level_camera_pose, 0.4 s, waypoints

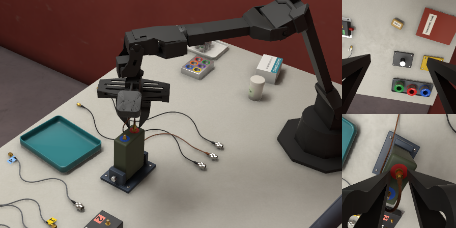R -34 779 986, 2 100 1, 100 -2 -5, 19. L -301 615 437, 6 100 4, -48 7 -88, 66. Camera 1734, 4 60 80, 100 -6 0
R492695496502600501600498495019 L425654359506600504452507412066

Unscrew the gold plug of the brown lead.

R492695496502600501598498481019
